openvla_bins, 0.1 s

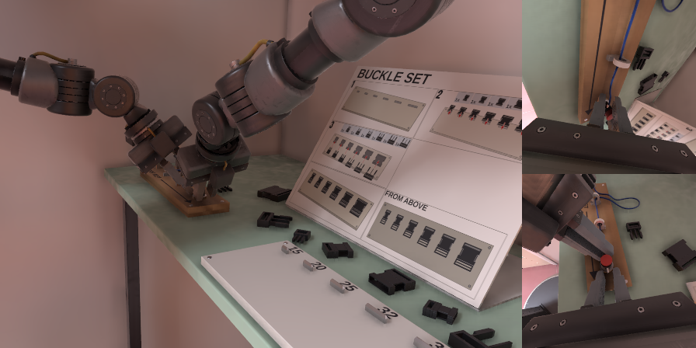R -100 30 843, -23 56 79, 86 -26 44, 16. L -127 19 881, 61 75 26, 72 -66 24, 14. Base. Camera 1064, 4 -97 -25

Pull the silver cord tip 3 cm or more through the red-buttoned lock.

128 128 128 128 128 128 0 128 128 128 128 128 128 31 128 128 128
